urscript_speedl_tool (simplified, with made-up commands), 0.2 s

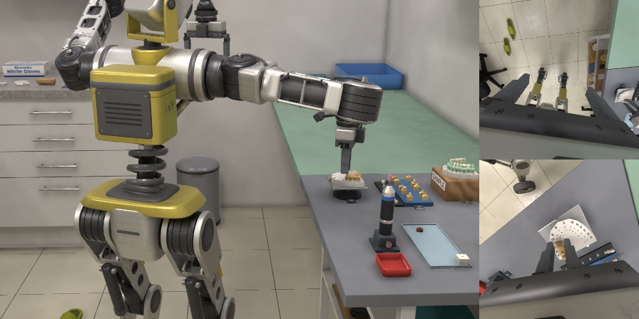R 286 523 1474, 0 100 0, 32 0 95, 20. L -100 277 1755, 0 100 0, 95 0 -30, 110. Base. Camera 612, 0 32 95, 100 0 0

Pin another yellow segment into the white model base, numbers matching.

right: speedl(in_tool([-0.172, 0.029, -0.048, -0.01, 0.00, 0.94]), a=5)
right: rq_move(209)
left: speedl(in_tool([0.000, 0.000, 0.000, 0.00, 0.00, 0.00]), a=5)
left: rq_move(0)
set_base([0.000, 0.000, 0.00])
